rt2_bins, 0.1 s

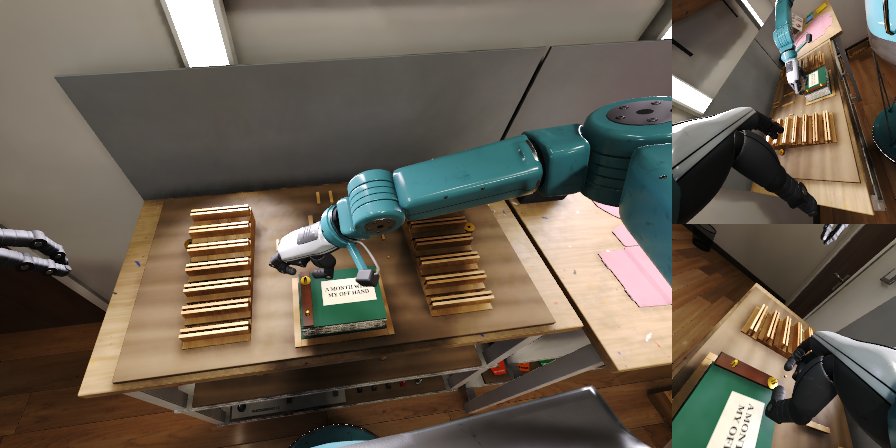R 408 -16 888, 1 1 -100, 33 94 1, 16, tips 17 25 106, 17 69 108, 6 44 74. L 361 330 1055, 0 0 -100, -49 87 0, 96, tips 15 12 123, 21 -106 124, 4 -106 125. Base. Head -12 52. Camera 133 -15 1383, 60 -13 -79, -20 -98 0

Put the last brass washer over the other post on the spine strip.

0 133 121 136 128 128 116 212 128 128 128 128 128 128 128 128 128 128 128 128 128 128 128 0 128 128 128 128 128 128 128 128 128 128 128 128 128 128
